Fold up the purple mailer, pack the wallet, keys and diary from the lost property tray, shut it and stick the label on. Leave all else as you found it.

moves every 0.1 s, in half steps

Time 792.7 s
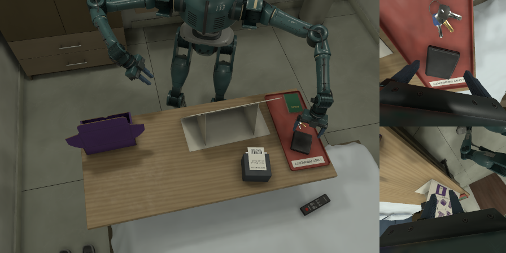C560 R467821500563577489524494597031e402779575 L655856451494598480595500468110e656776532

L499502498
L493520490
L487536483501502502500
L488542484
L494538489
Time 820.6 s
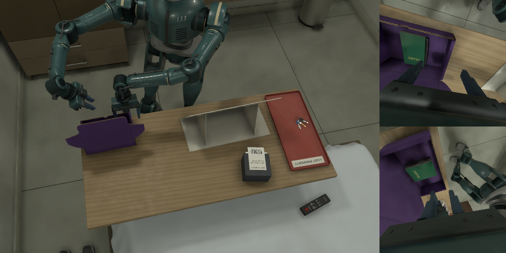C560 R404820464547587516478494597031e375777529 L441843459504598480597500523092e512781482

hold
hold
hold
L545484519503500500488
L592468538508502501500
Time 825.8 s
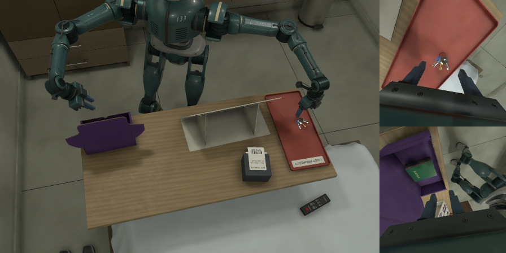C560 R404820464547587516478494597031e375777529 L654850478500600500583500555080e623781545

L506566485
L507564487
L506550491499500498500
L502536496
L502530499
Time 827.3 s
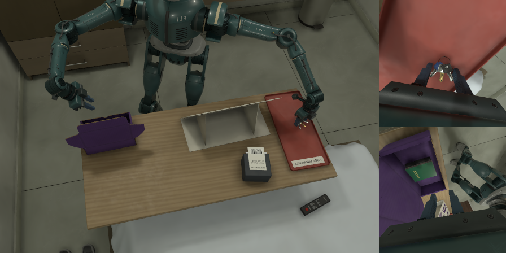C560 R404820464547586516478494597031e375777529 L656870476500600500584500555050e621781533

L500500500500500500460
L502500499500500500490
L500500500500500500490
L500500500500500500490
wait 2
L500498500
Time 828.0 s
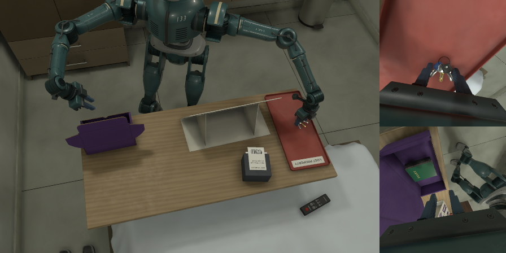C560 R404820464547587516478494597031e375777529 L656870475500600500584500555049e621781532

hold
hold
hold
R514502515499510496500 L500470500
R527504529500520493500 L500440503
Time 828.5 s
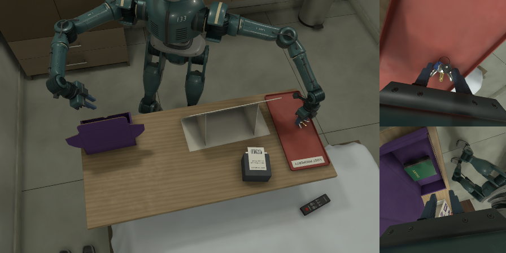C560 R406820466550586513483494598031e373777531 L656865475500600500584500555049e622781534

R531504537500524490500 L497430510
R531506534500524490500 L493436513500502500500
R533504533500524490500 L480440530497510500500
R533504533500524490500 L468438554494518499500
R532504536500524490500 L455438577493522498500
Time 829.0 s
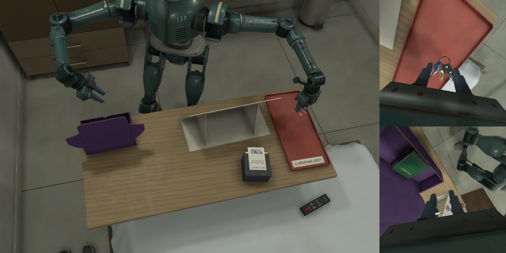C560 R415822475559581500506495600031e364780546 L650847484502600496589500546049e624781552

R532504536500524490500 L445444590492526496500e487510628
R533504533500524490500e482498549 L440448589490530497500e476510624
R531504531501522492500 L435452583492530499500e470506606
R517502519499512496500 L424458565494524499500e468504587
R505502506 L414464546497520500500e473500563
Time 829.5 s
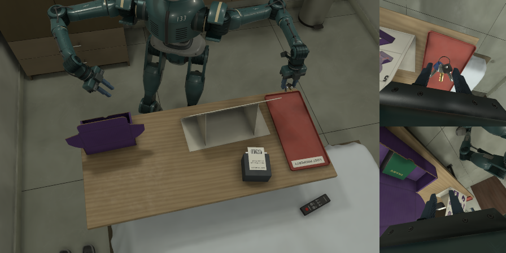C560 R422822483563577489523494597031e360780558 L631833505504599488597499524049e617783584

L403472521501512502500e486498528
R500502500502500499500 L393478501505504504500e502494493
L382482484508502504500e517490467
L377486473508500504500e526490442
L373488469507500502500e531490421
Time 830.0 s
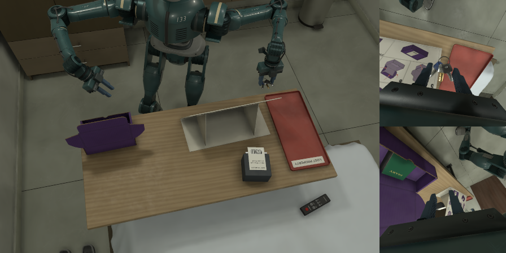C560 R422823483564576490523493597031e360781558 L601827503503600492598499520049e618781581

L373488469507500502500e530490401
L374488470506500505500e523488382
L371490470506502505500e516490367
L373494471508502504500
L373496471508502504500
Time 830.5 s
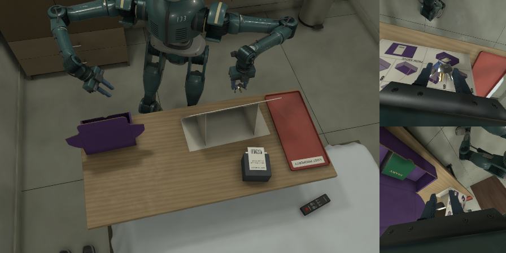C560 R422823483564576490523493597031e360781558 L567824495502600498598499520049e624778547

L375500475505506504500
L376506476500510503500
L377510478498514501500
L376514479500516503490e421496367
L383518481500516503461e411494384
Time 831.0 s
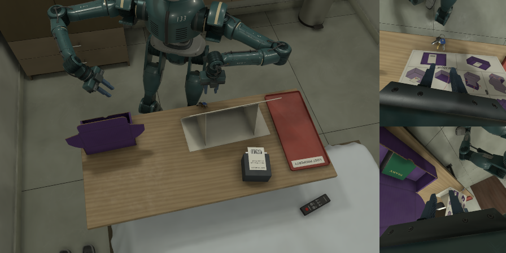C560 R422823483564576490523493597031e360780558 L534826488501600498600499508031e609777507

R500500500 L430512488
hold
hold
L500500500498502501500
hold
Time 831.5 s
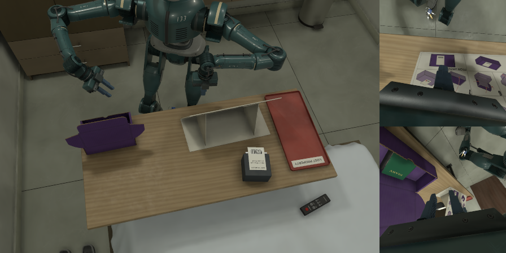C560 R422823483564576490523493597031e360780558 L528827487500600498600500505000e602777498

hold
hold
R490504513501494514500 L473500513500468500540
R479508526501488527500 L443500528501436502540
R475508529501488532500 L431500532501426502540
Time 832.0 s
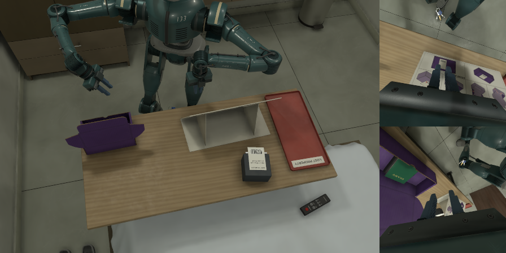C560 R419824486554584493518496598031e360779559 L520827491501600498594500535018e597776493

R476508531501488532500 L434500533501426502540
R476508531501486532500 L436502531502426503540
R477508530502488529500 L437502530502430503540e434490463
R485506519502492519500 L459500522501452502540
R493502508502496509500 L484500509500478500500
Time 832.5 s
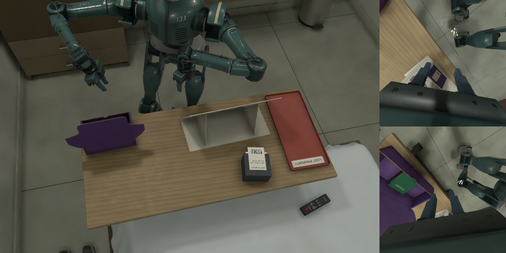C560 R413826493533594499509498600031e360777560 L506828498501600499560500580063e579775482

R500502503501498504500 L494500502501490502500
R500502503501498504500 L494500502501492502500
R498502504 L491500504500492500500
R497500502500498503500 L491500504500492500500
R497500502 L492500503500492500500
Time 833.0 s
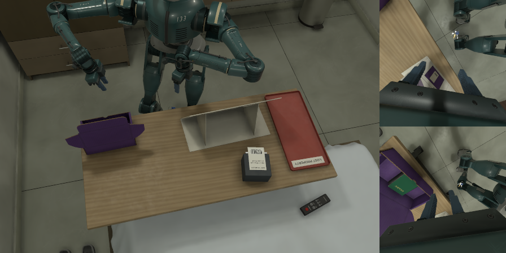C560 R413826494529596499507498600031e360777559 L504828498501600499553500585080e576775480

R498500504500500503500 L495500504500494500500
R498502504501500504500 L495500504500494500500
R497502502501498504500 L492500503500492500500
R497500502 L488500507501494502500e488484497
R498500504500498503500 L481500517503500500500e477424500
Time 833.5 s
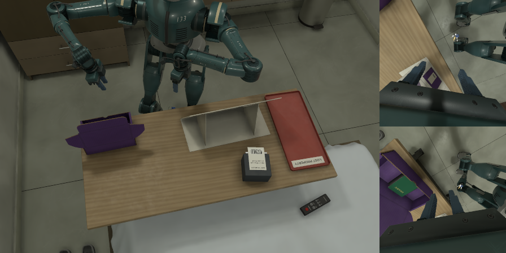C560 R412826495527596500507498600031e360776559 L501828500500600500548500588080e574773480

R498500504501498504500 L482502519e465360514
R496502505501498504500 L494500502499492498500e471334537
L506496488498482501500e477360553
R497500502500500503500 L501496492498484501500e479412539
R497500502501498504500 L494498499498490501500e475450524
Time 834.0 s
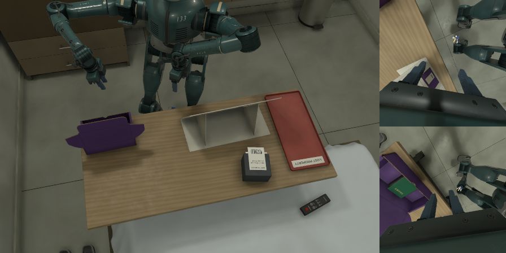C560 R412826496523597500505498600031e360776559 L500828501501600500540500592080e565739488

R497502502501498504500 L491500502500492500500e473456521
R495502506500496507500 L484500509501484502500e436416551
R490502513500494513500 L474500515501472502500e401392581
R488504517499494516500 L468498514500466500500e396412587
R489506516501494514500 L468500514500464500500e407442576
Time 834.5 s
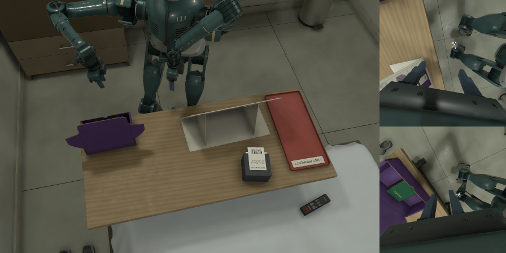C560 R409827499513599501501499600031e360776559 L494828503501600500517500599080e545717504

R493504510500496510500 L479500509500474503500e442468549
L491500504e479490519
hold
hold
hold
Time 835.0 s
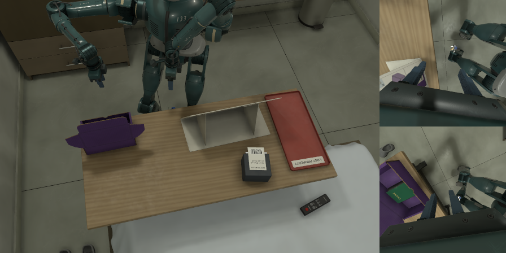C560 R409828500510599501500499600031e360775560 L492828504499600500509500600080e538713510

B500497500
B500489500
B500481500
B500478500
B500480500
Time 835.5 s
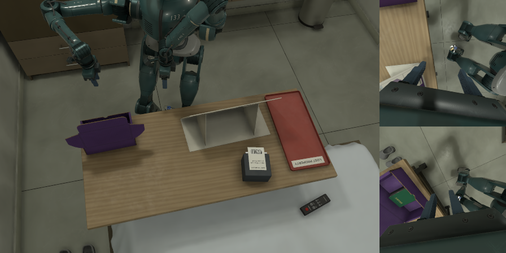C560 R401828502510599501500499600031e353775561 L484828506500600500509500600080e531713511

R502498499 B500487500
hold
hold
R503500500501500502500
R500500500
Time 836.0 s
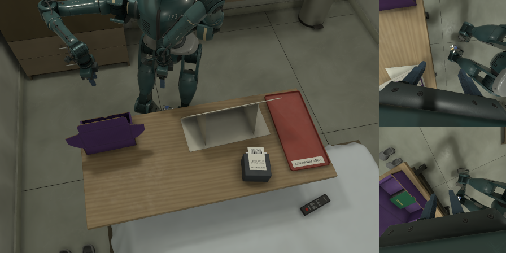C560 R399828502510600502500498600031e350775562 L482828506499600500509500600080e528713512

hold
hold
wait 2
B500497502
B499494505
B499490508
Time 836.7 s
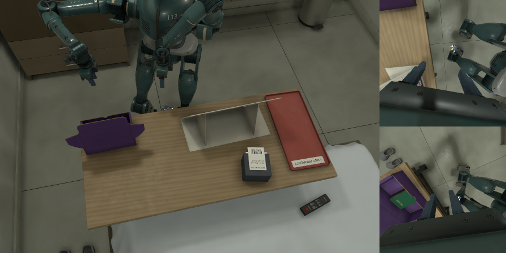C560 R398828502509600502499498600031e349775561 L482828507499600500508500600080e527713513

B498486510
B498483512
B498480515
B497476518
B497474519
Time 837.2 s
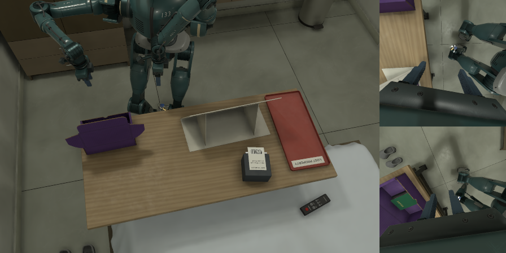C560 R393828501509600502494498600031e340775558 L476828510499600500503500600080e521713519

B497471521
B497469523
B496467525
B496466526
B496464527
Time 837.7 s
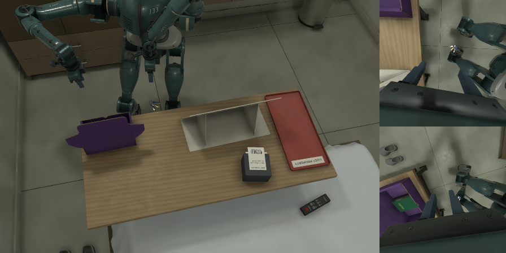C560 R384828499509600503485498599031e326775550 L466828515499600500494500600080e510713528

B496463527
B496462528
B496462528
B496462528
B496463528
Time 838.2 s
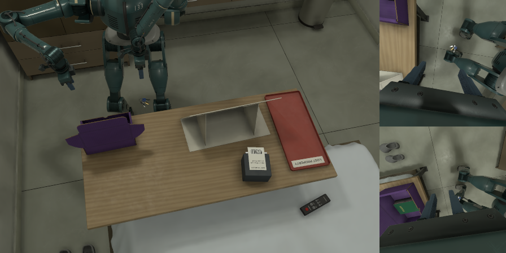C560 R373828495509600504474498597031e310775540 L452828520499600500483500599080e495713538

B496463528
B496464527
B497466525
B497468524
B497470522
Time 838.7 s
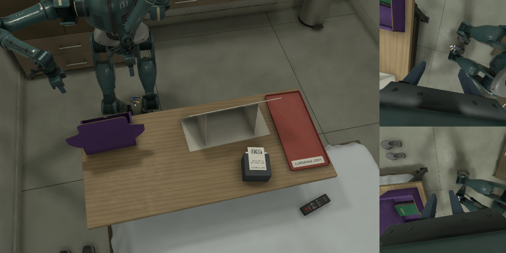C560 R364828490508600505464498593031e297775529 L440828523500600500473500596080e481713545

B497472520
B497475519
B497478517
B498481514
B498485511
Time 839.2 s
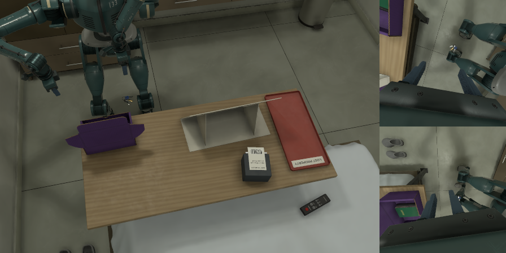C560 R357828486508600506458498591031e288775520 L431828525500600500467500594080e471713549

B498488509
B499491507
B500495504
hold
hold
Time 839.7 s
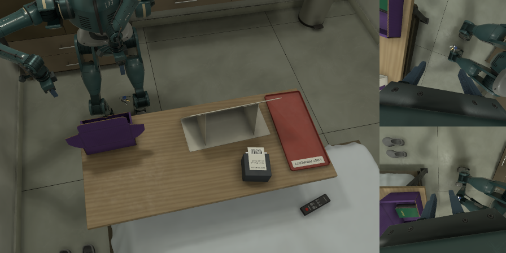C560 R356828485508600506456498590031e285775517 L429828525500600500465500594080e467713550

hold
hold
hold
R500504500 L500506500
R500516500e500516500 L500516500e500516500
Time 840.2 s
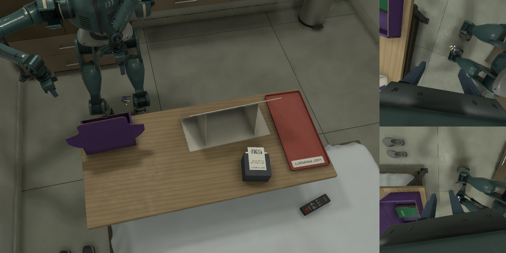C560 R356828485508600506456498590031e285775517 L429828525500600500465500594080e467713550

R500532500e500534500 L500530500e502532503
R500544500e500542500 L500542500e500542500
R500552500e500544500 L500552500e492544493
R500548500e500542500 L500548500e494542495
R500540500e500540500 L500540500e500540500
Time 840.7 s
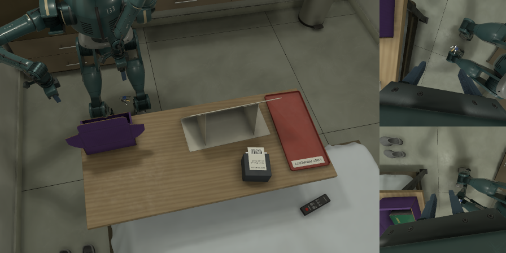C560 R356840485508600506456498590031e285786517 L429840525500600500465500594080e466724549

R500538500e500540500 L500540500e500540500
R500540500e500540500 L500540500e500540500
R500538500e500540500 L500536500e503540500
R500536500e500538500 L500536500e503538500
R500538500e500538500 L500538500e500538500
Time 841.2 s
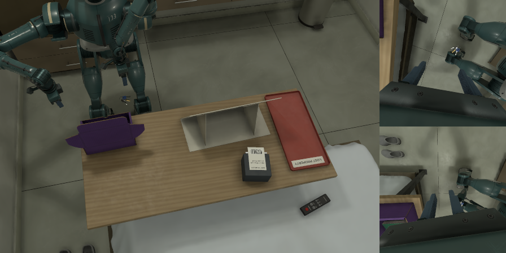C560 R356851485508600506456498590031e285797517 L429851525500600500465500594080e466735549

R500538500e500538500 L500538500e500538500
R500532500e500536500 L500532500e504536505
R500520500e500530500 L500522500e509530508
hold
hold
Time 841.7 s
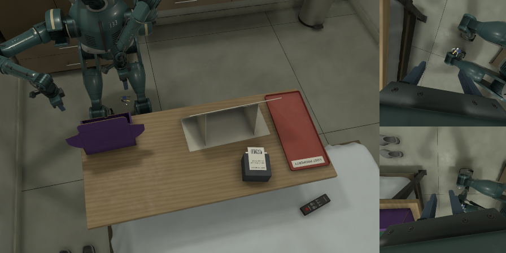C560 R356857485508600506456498590031e285805517 L429858525500600500465500594080e468743550

hold
hold
hold
R500502500500500500540 L507508500498530501460
R500502500500500500540 L514516499496560501500
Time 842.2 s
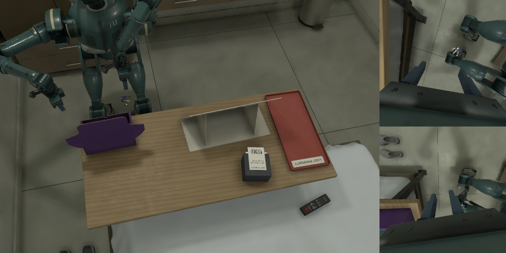C560 R356857485508600506456498590034e285805517 L429858525499600499474501597079e469744550

R500500500500500500540 L519518498496570501500
R500500500500500500540 L519518498496572501500
R500500500500500500540 L517518499496570501500
R500500500500500500539 L517518499496570501500
L518518501496570501500e562542483
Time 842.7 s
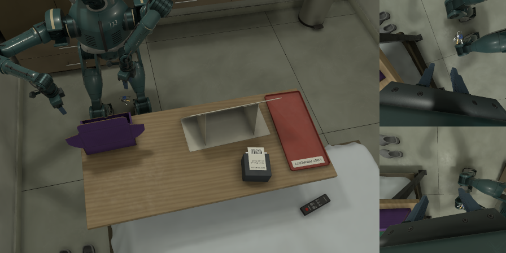C560 R356857485508600506456498590079e285805517 L434863525496600496541505591040e480750545

L517518499496570501500e583564480
L516520498496570501500e585576480
L514522499497570500500e579582485
L511522502497570500500e567580489
L510526503497568502500e556572495
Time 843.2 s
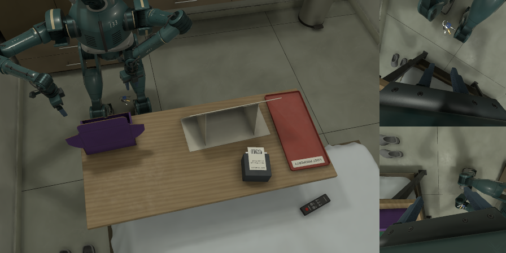C560 R356857485508600506456498590100e285805518 L438869525492600497589508545040e502771541

L508540507496556511500e557580502
L504554509496542518500e561592511
L497568512498532524500e559604518
L488578514499528528500e549610521
L485582517499526531500e542606528
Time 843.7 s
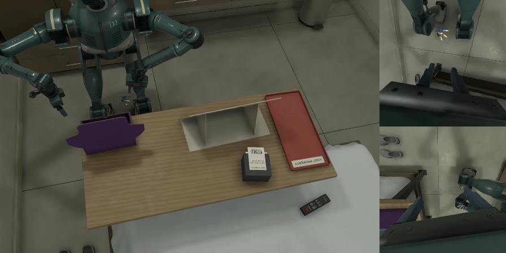C560 R356857485508600506456498590100e285805518 L437885528472596501596528506040e517797544

L483582518499524531500e527592525
L483584518500524530500e517590525
L485580517501524532500
L485568514504520535500
L487554510508518540500e507576535
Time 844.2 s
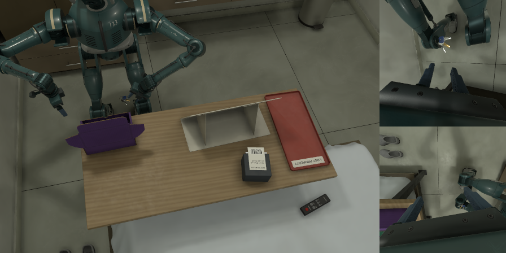C560 R356857485508600506456498590100e285805518 L433907533445583511582556487040e521820550

L488544504511516544500e506598554
L491542504512514549500e493602553
L489542506510514550500
L488540507510516550500
R500502500 L486530505510522540500
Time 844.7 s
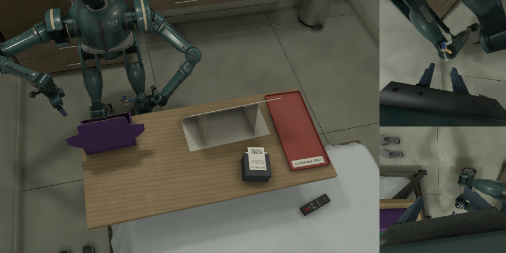C560 R356857485508600506456498590100e285805518 L430919534418549529547587485040e517846561

L488518501508528524500
L490512500507534512500
L491510502506538508500
L490508503505540506500
L491506504504540505500e436510446
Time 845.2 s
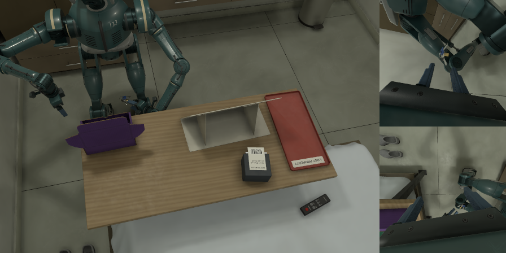C560 R356858485508600506456498590100e285805517 L427922535425534558527594480040e501855549

L492506503504540505500
L491508502504538505500
L494506502502524503500
L497502500501508502500
L500500500500502500500
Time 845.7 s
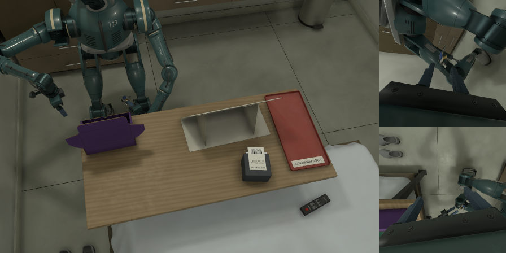C560 R356858485508600506456498590100e285805517 L426924535442529576517596477040e487857540

hold
hold
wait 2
L501502502
hold
hold
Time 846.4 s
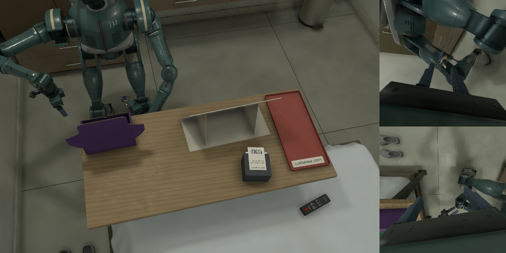C560 R356858485508600506456498590100e285805517 L426924535442529576518596477040e487857541

hold
L495504504505498504500
L490506507510498507500
L487506510510498507500
L488506511506498505500
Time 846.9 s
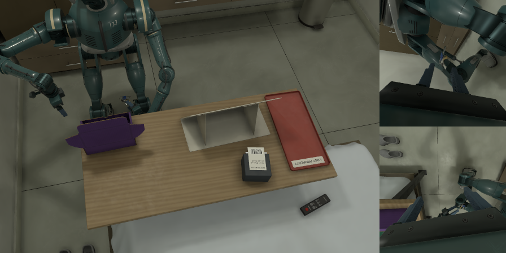C560 R356858485508600506456498590100e285805517 L424925537440522577514598483040e483860541

L490506513
L490504513501500502500
L490504513
L490504513
L490504513
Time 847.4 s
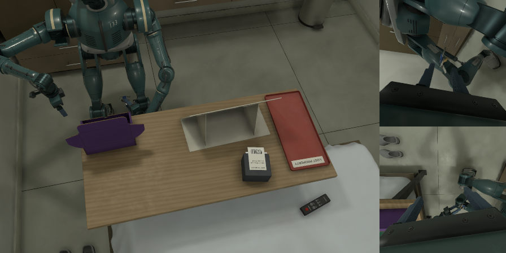C560 R356858485508600506456498590100e285805517 L421926540439521577513598484040e483862543

L491504512
L495502506
hold
L500500500
hold
L500500500500500500494
hold
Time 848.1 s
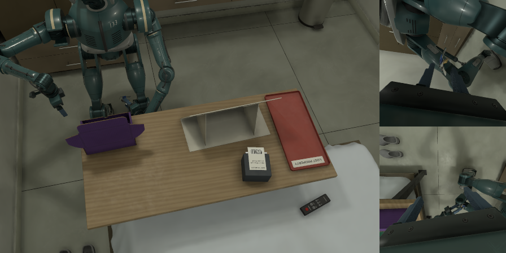C560 R356858485508600506456498590100e285805517 L420927542439521577513598484036e483862544

L500500500500500500496
hold
L500500500500500500494
hold
L500500500500500500494
